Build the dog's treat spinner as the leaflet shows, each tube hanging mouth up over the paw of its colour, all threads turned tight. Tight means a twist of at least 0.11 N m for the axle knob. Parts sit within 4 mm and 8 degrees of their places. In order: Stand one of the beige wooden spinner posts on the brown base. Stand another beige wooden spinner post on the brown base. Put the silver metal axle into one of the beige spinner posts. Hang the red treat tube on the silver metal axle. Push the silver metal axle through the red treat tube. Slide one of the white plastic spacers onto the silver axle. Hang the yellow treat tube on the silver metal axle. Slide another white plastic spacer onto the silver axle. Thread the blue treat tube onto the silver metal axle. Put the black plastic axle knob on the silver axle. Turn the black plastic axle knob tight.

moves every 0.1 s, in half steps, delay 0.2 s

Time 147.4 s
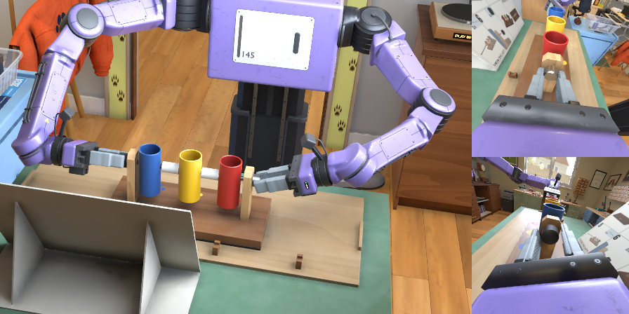C531 R456732620598500482485442420042e420686698 L528733607409538517519500598027e633711662

R500500500369500524500
R501498501368502523500
R500498500368502523500
R501500501369502524500
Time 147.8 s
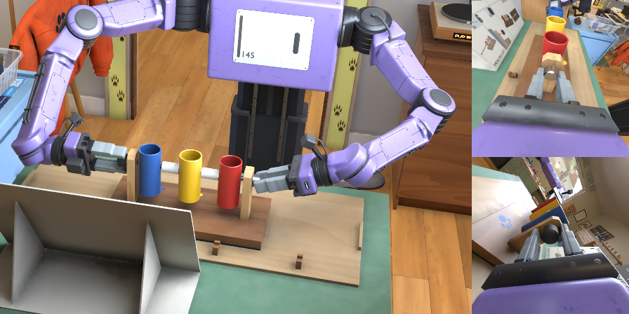C531 R456732620598500482497401487042e419688699 L528733607409538517519500598027e633711662

R500500500368500526500
R500500500368500526500
R500500500369500524500
R500500500369502524500
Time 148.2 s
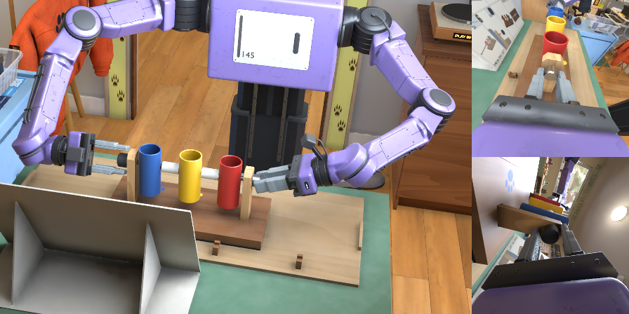C531 R456732620598500482511423563042e418689701 L528733607409538517519500598027e633711662

R499500501369502524500
R499498501369500524500
R500498500369500524500
R501500501368500523500
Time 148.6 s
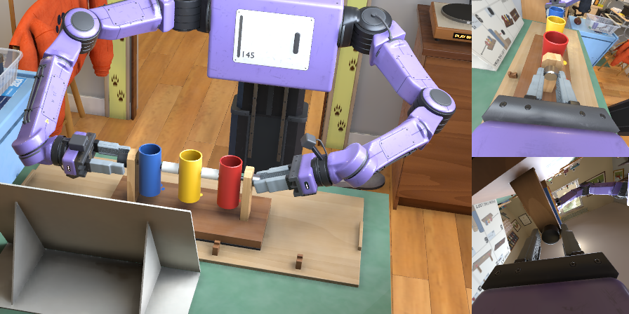C531 R456732620598500482518495598042e418691702 L528733607409538517519500598027e633711662

R501500501368502523500
R500500500369502524500
R500500500376502523500
R500500500413500516500
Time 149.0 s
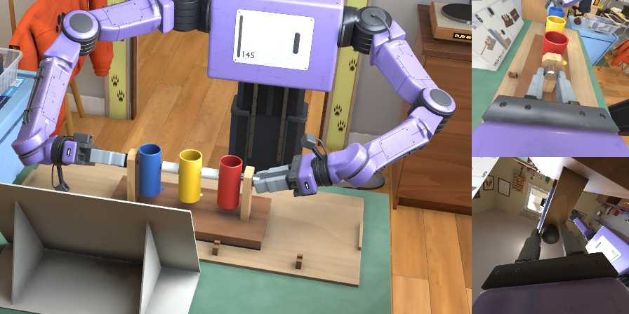C531 R456732620598499482514570571042e417693703 L528733607409538517519500598027e633711662

hold
hold
hold
hold
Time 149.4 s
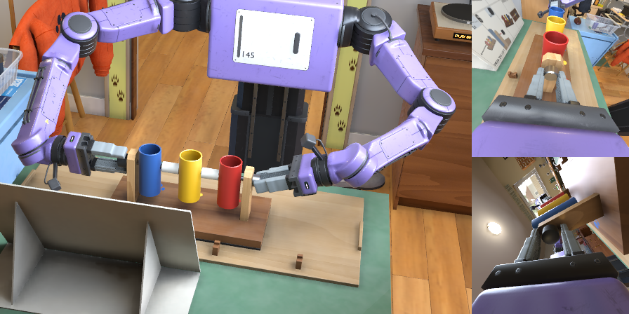C531 R456732620598500482506595530042e417694704 L528733607409538517519500598027e633711662

R500500500500500500481
hold
hold
hold
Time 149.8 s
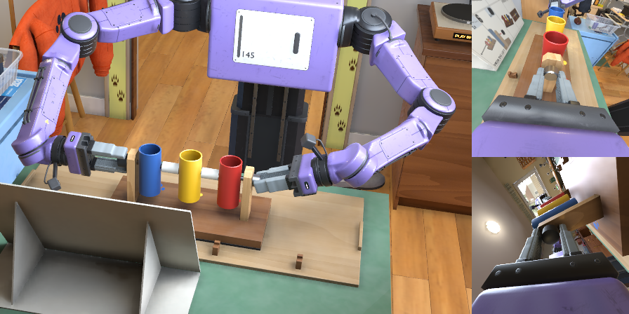C531 R456732620598500482506595530031e417694703 L528733607409538517519500598027e633711662

R500498500507500498500
R500498500544500492500
R500498500587500484500
R501498501618500478500
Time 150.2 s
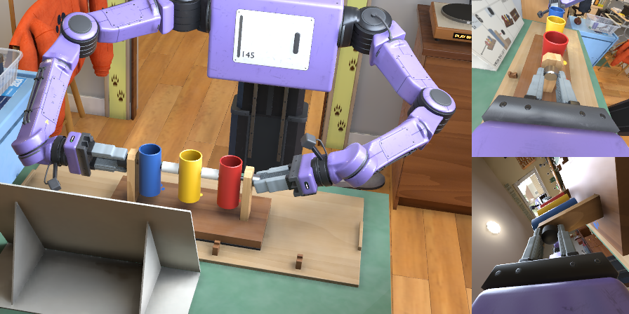C531 R456732620598500482507593537031e417694703 L528733607409538517519500598027e633711662

R501498501630500477500
R501498501631500476500
R500498500631498476500
R500500500631498476500
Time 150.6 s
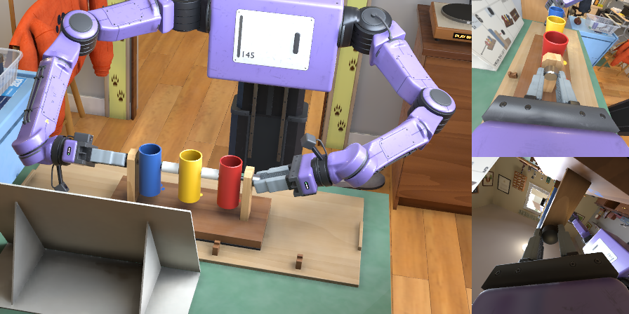C531 R456732620598500482517541590031e417692703 L528733607409537517519500598027e633711662

R500500500631498476500
R501498501631500476500
R501498501631498476500
R501498501631498476500e507484487
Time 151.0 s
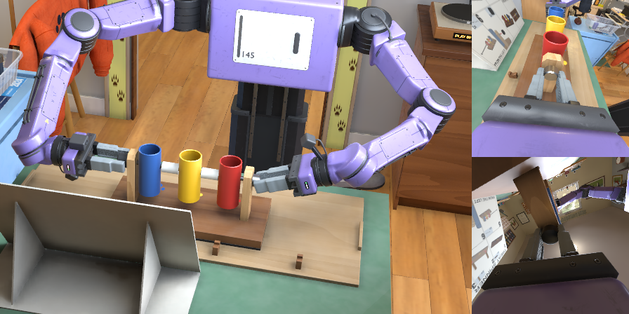C531 R456732620598500481517461590031e418690702 L528733607409538517518500598027e633711662

R501500501632498474500
R501498501632498474500
R501498501632498474500
R500498500631498476500
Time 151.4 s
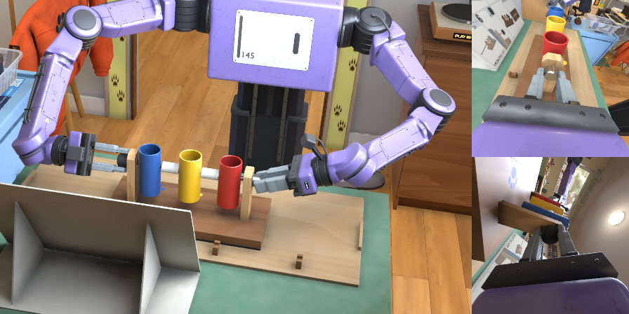C531 R456732620598500481506406533031e419688700 L528733607409538517518500598027e633711662

R501500501631498476500
R501498501631500476500
R501500501632500474500
R500500500632500474500
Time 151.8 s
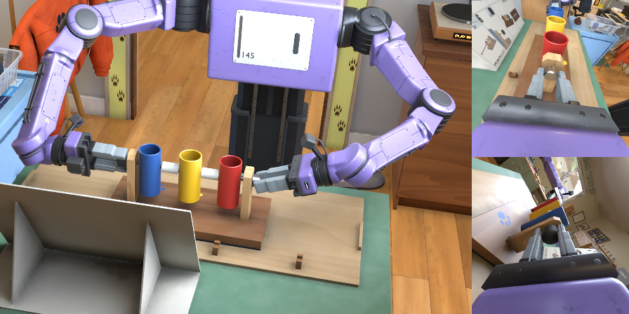C531 R456732620598500482492411455031e420686699 L528733607409538517518500598027e633711662

R500500500631500476500
R500500500631500476500
R500500500631500476500
R500500500632500474500
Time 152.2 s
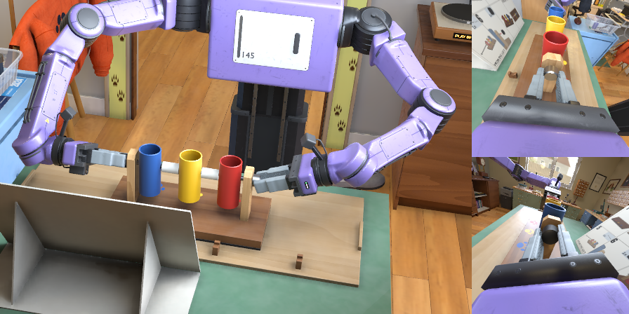C531 R456732620598500482483473405031e420685698 L528733607409538517519500598027e633711662

R500500500632500474500
R500500500631500476500
R500500500631500476500
R500500500631498476500
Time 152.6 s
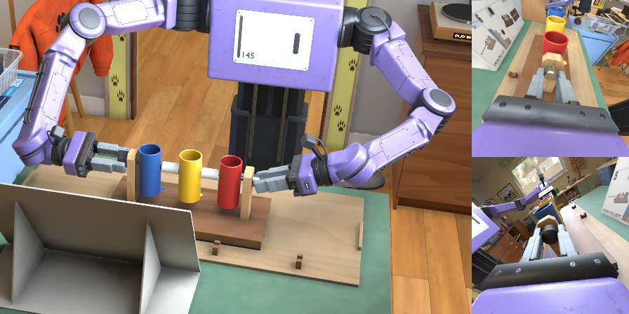C531 R456732620598500482485552416031e421684697 L528733607409538517519500598027e633711662

R500500500624498477500
R501498501587500484500e504492493
R501498501545500491500
hold
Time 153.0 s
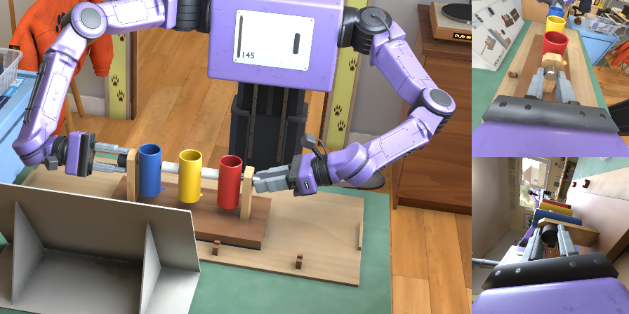C531 R456732620598500482495596473031e422683696 L528733607409538517518500598027e633711662

hold
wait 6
R500498503500500500511
hold
hold
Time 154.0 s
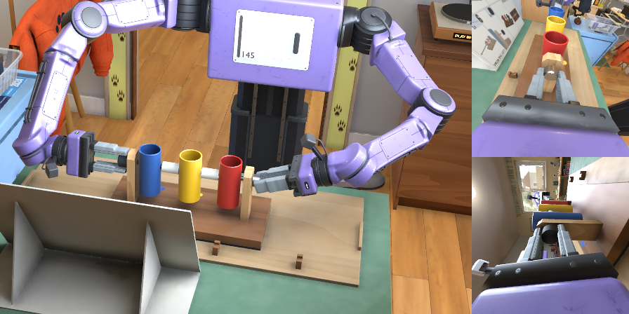C531 R456732620598500481496598479031e422683696 L528733607409538517519500598027e633711662

hold
R500500500475498503500
R500500500431500511500
R500498500394500518500
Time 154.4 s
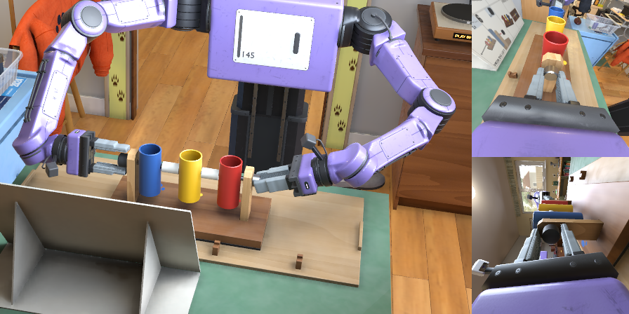C531 R456732621598500481496598479042e422683696 L528733607409538517519500598027e633711662

R500498500376502523500
R500500500372500524500
R500500500369500524500
R500500500369500524500
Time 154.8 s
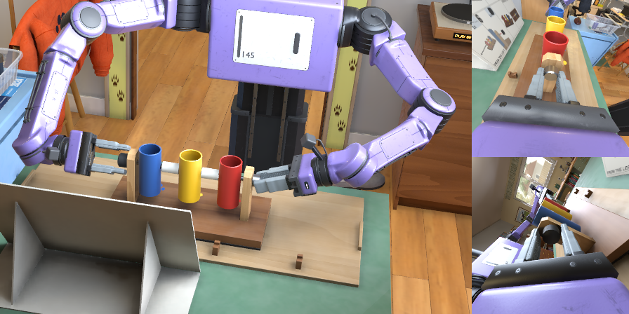C531 R456732620598499482487566426042e421684697 L528733607409538517519500598027e633711662

R500500500368502523500
R501500501368502523500e497504503
R501500501369500524500
R501498501369500524500
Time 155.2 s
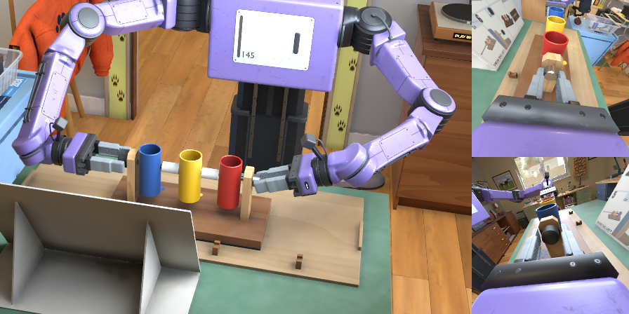C531 R456732620598499482482490402042e420685698 L528733607409538517519500598027e633711662

R500498500369500524500
R500500500369502524500
R500500500369502524500
R500500500369500524500
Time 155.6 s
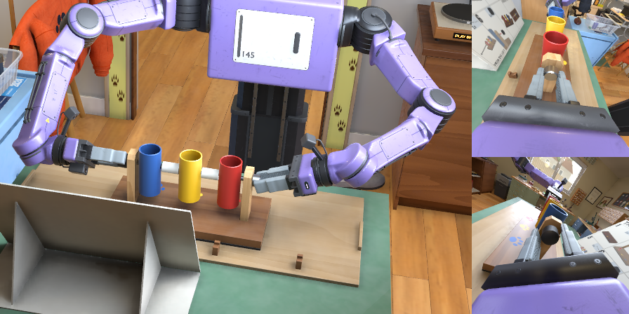C531 R456732620598499482489420441042e420686699 L528733607409538517519500598027e633711662

R500500500368500526500
R500500500366500524500
R500500503368500523500
R499498501369500524500
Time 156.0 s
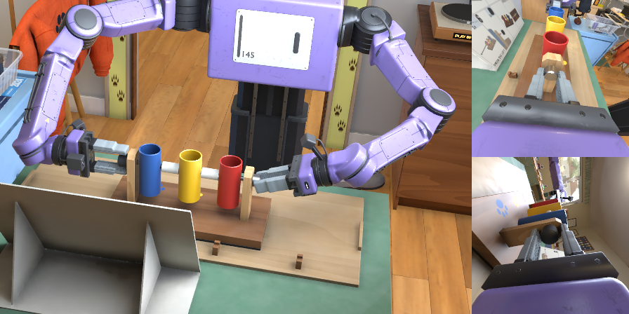C531 R456732620598500482503402517042e419688700 L528733607409538517519500598027e633711662

R499500501369502524500
R500500500369502524500
R501500501369502524500
R501500501369500524500
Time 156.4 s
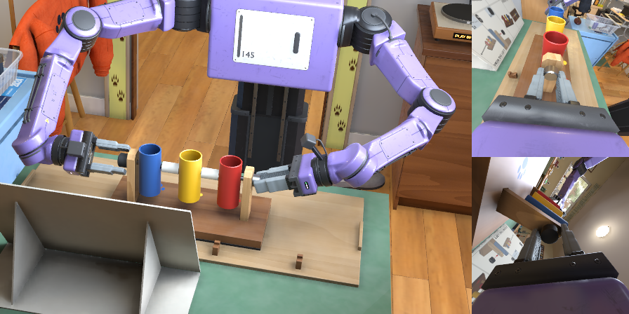C531 R456732620598500482515446583042e418690701 L528733607409538517519500598027e633711662

R500498500369500524500
R500498500369500524500
R500500500368502523500
R500500500368502523500
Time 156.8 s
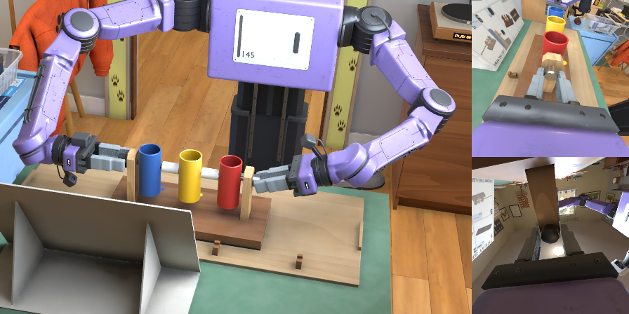C531 R456732620598500482517524595042e417692702 L528733607409538517519500598027e633711662

R500500500369502524500
R500498500393502519500
R500500500437500511500
R500500500473500505500
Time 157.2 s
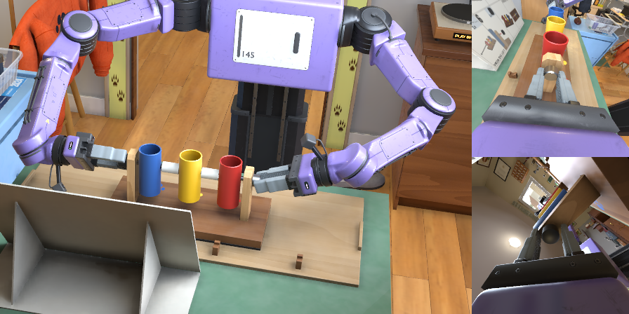C531 R456732620598499482509587548042e417693704 L528733607409538517519500598027e633711662

hold
hold
hold
R500500503500500500481
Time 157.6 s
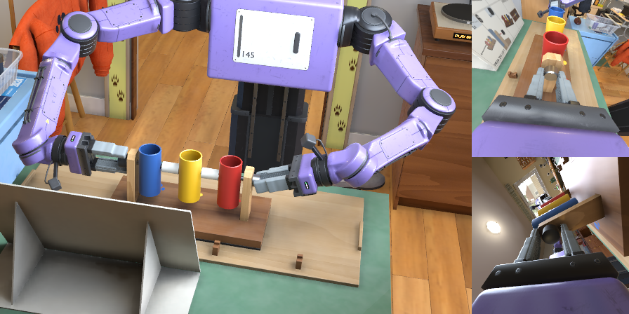C531 R456732620598500482506595530042e417694704 L528733607409538517519500598027e633711662

hold
R500498500
R500498500
R500498500524500495500
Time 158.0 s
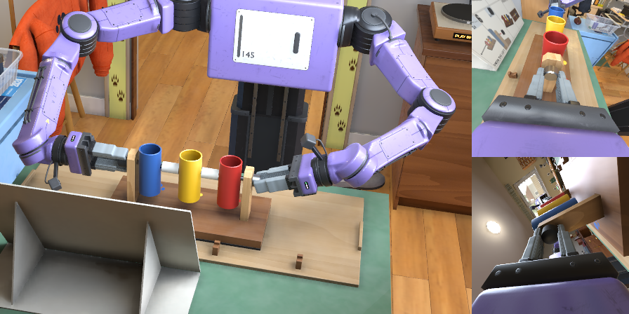C531 R456732621598499482506595530031e417694704 L528733607409538517519500598027e633711662

R501498501568500487490
R501498501607498481500
R500498500624498477500
R500500500630498477500
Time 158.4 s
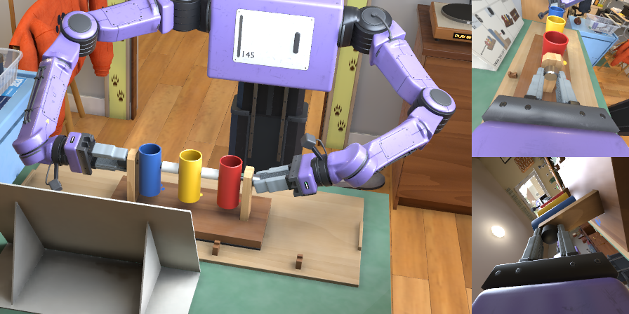C531 R456732620598499481510585552031e417693704 L528733607409538517519500598027e633711662

R501498501631498476500
R501498501631498476500
R501498501631498476500
R501498501631498476500
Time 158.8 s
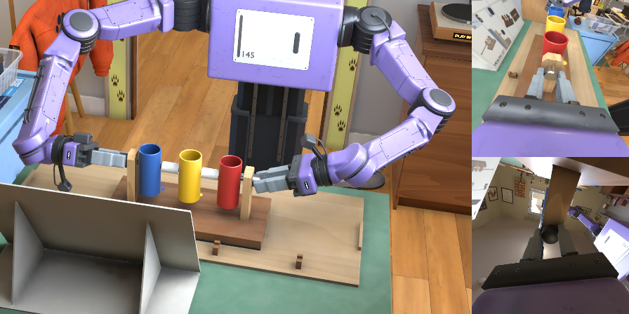C531 R456732620598500481518521596031e417691702 L528733607409538517519500598027e633711662

R501498501632498474500
R501498501632498474500
R501498501632498474500
R501498501631498473500
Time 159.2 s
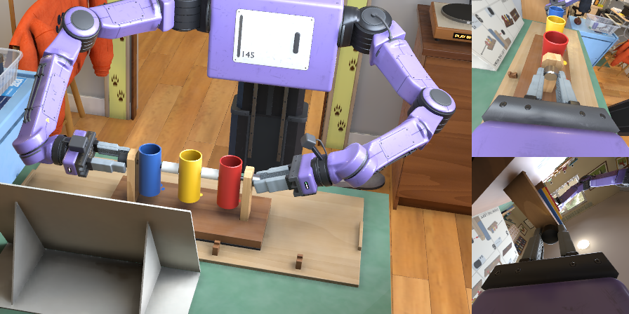C531 R456732620598500481515442580031e418689701 L528733607409538517519500598027e633711662

R501498501631498473500
R501498501631498473500
R501498501630498474500e505488489
R501498501632500474500
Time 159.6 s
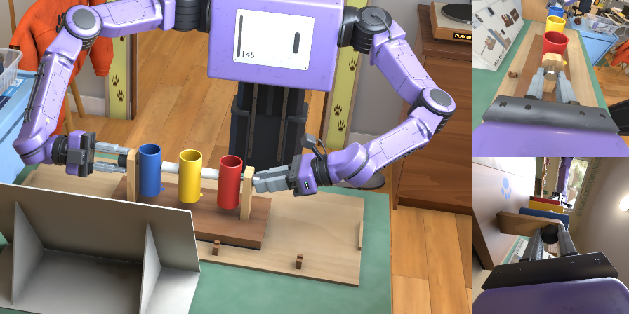C531 R456732620598500481503401513031e419687700 L528733607409538517519500598027e633711662

R501498501632500474500
R501498501632500474500
R501498501631500473500
R501498501630500474500
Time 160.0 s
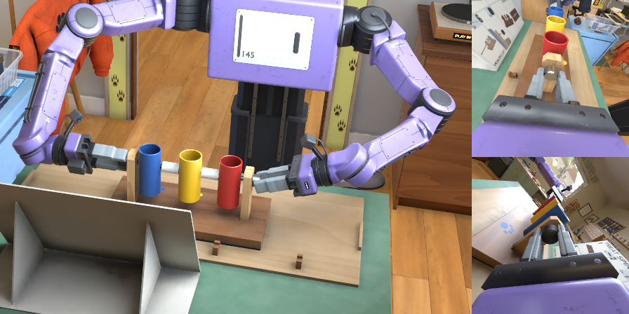C531 R456732620598501482489423437031e420685698 L528733607409538517519500598027e633711662

R500498500630500474500
R500498500632500474500
R501498501632500474500
R501498501632500474500
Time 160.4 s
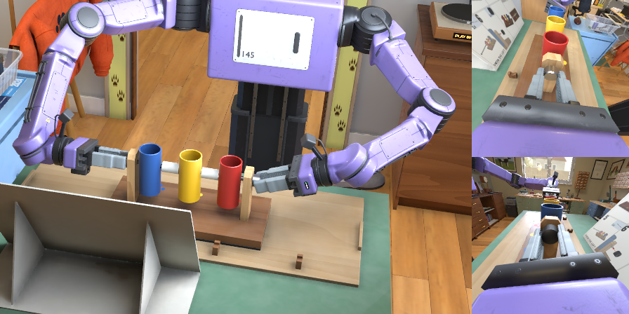C531 R456732620598500482482494402031e421684697 L528733607409538517519500598027e633711662

R501498501631500476500
R501498501631500476500
R500498500631500476500
R501500501608500479500
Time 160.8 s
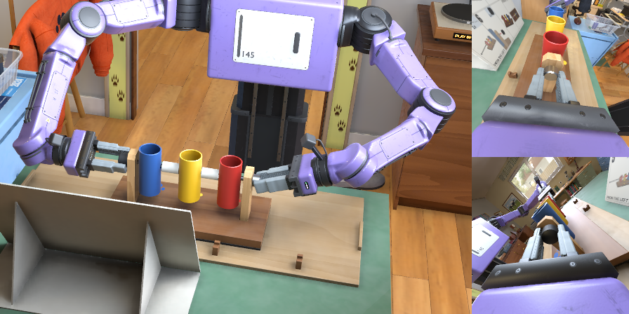C531 R456732620598500482487569429031e421683697 L528733607409538517519500598027e633711662

R500500500565500487500
hold
hold
R501498501
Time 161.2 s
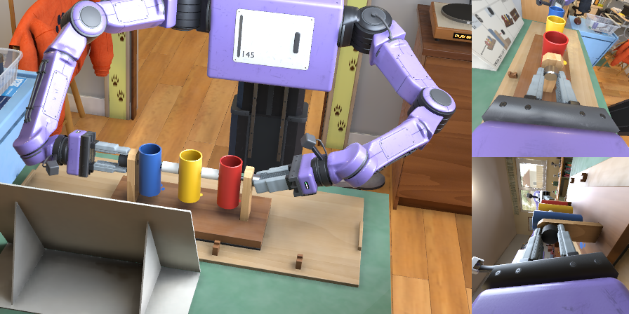C531 R456732620598500481496598479031e422683696 L528733607409538517519500598027e633711662

hold
hold
R500498500500500497511
hold
hold
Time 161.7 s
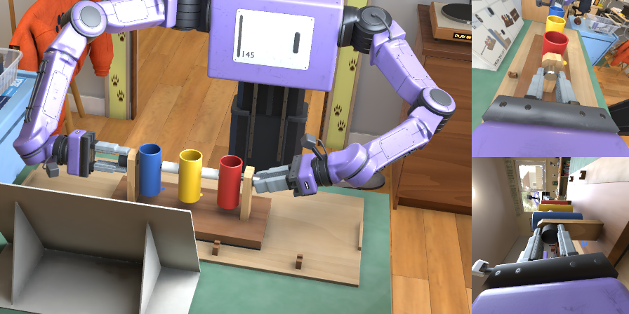C531 R456732620598500481496598480032e421683696 L528733607409538517519500598027e633711662

hold
R501500501476500505500e503498494
R501500501432500513500
R501500501394500521500
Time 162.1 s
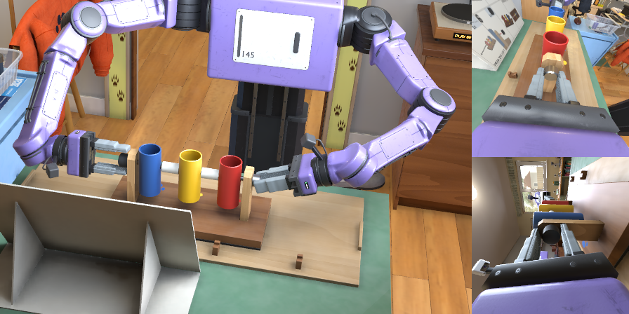C531 R456732620598499481496597476042e422683696 L528733607409538517519500598027e633711662

R500498500375500524500
R499500501369500524500
R499500501368500523500
R500500500368502523500
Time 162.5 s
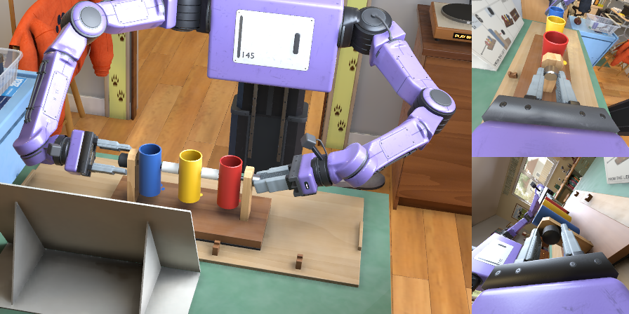C531 R457732620598500482485558420042e421684697 L528733607409538517519500598027e633711662

R500500500368502523500
R500500500369502524500
R501500501369500524500e499504501
R501500501368500526500
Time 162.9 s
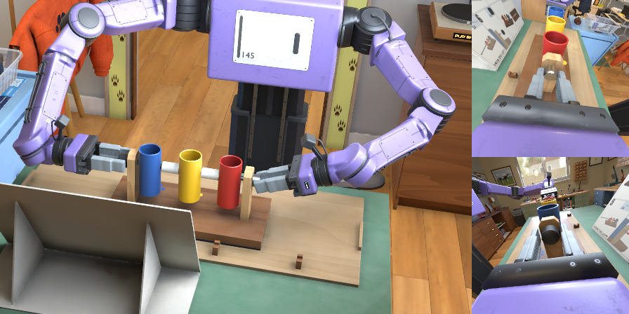C531 R456732620598499482482480404042e420685698 L528733607409538517519500598027e633711662

R500498500368500526500
R500498500368502523500
R500500500368500523500
R500500500369500524500
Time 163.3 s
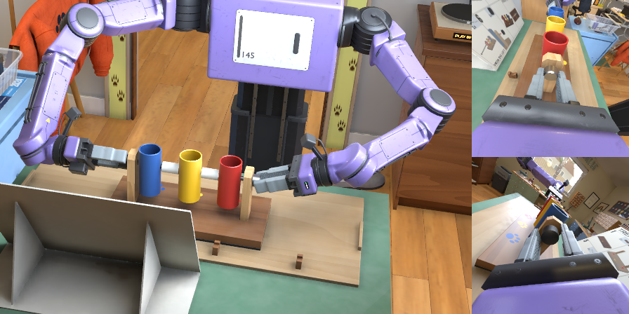C531 R457732620598500482490414449042e420686699 L528733607409538517519500598027e633711662

R500500500368500526500
R500498500369502524500
R500500503368502523500
R499500501368502523500
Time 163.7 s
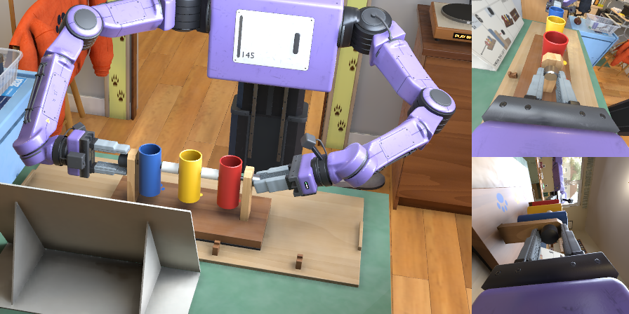C531 R457732620598500482505404527042e419688700 L528733607409538517519500598027e633711662

R500500500368500526500
R500500500368500526500
R501498501369500524500
R500498500369502524500
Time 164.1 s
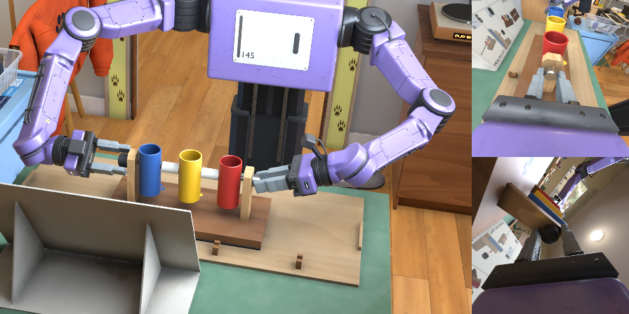C531 R456732620598500482516455588042e418690701 L528733607409538517519500598027e633711662

R500500500368502523500
R500500500392502521500
R500500500435500513500
hold
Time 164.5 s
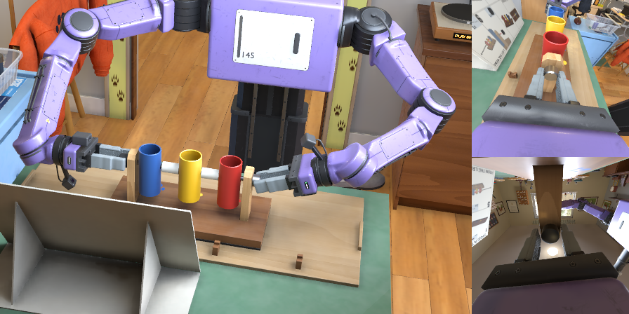C531 R456732620598499482517532593042e417691702 L528733607409538517519500598027e633711662

hold
hold
hold
R501500501500500500481
hold
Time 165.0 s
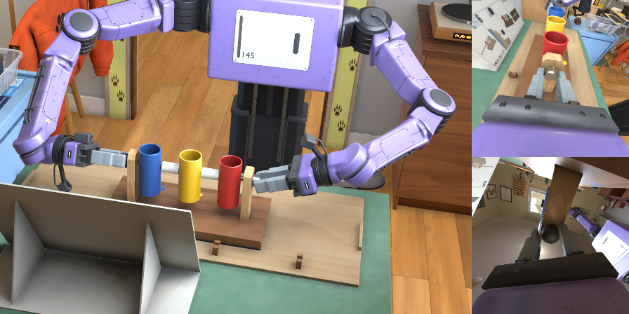C531 R456732620598500482516543589042e417692703 L528733607409538517519500598027e633711662

hold
hold
R500498500524500495500
R500498500568500487500
